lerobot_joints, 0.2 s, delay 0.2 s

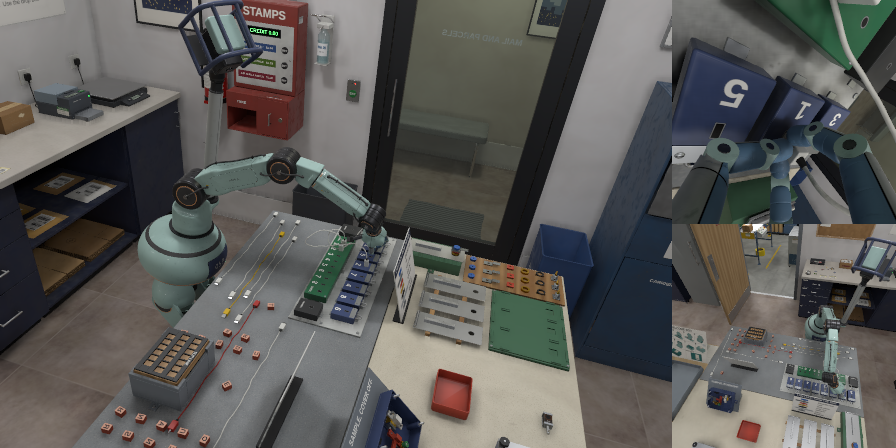R joints -4 52 60 38 63 -104, 631 187 930, 0 56 -83, 0 83 56, 2, tips 0 0 137, 13 4 144, -12 3 143. Torso joints 274. Base. Camera 886 -1425 2023, -21 82 -53, 95 30 8
{"j1.pos": -4.3, "j2.pos": 51.7, "j3.pos": 60.2, "j4.pos": 37.8, "j5.pos": 63.5, "j6.pos": -104.1, "grip.pos": 1, "thumb_x.pos": 0.0, "thumb_y.pos": 0.0, "thumb_z.pos": 137.5, "index_x.pos": 13.1, "index_y.pos": 4.0, "index_z.pos": 144.2, "middle_x.pos": -12.5, "middle_y.pos": 2.6, "middle_z.pos": 143.1, "t1.pos": 274.2, "forward.pos": 0.0, "left.pos": 0.0, "turn_left.pos": 0.0}

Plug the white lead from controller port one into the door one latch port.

{"j1.pos": -9.0, "j2.pos": 50.5, "j3.pos": 57.9, "j4.pos": 21.2, "j5.pos": 62.5, "j6.pos": -90.8, "grip.pos": 0, "thumb_x.pos": 0.0, "thumb_y.pos": 0.0, "thumb_z.pos": 138.4, "index_x.pos": -7.8, "index_y.pos": -4.4, "index_z.pos": 132.2, "middle_x.pos": 6.3, "middle_y.pos": -3.8, "middle_z.pos": 133.1, "t1.pos": 274.0, "forward.pos": 0.1, "left.pos": 0.1, "turn_left.pos": 0.0}
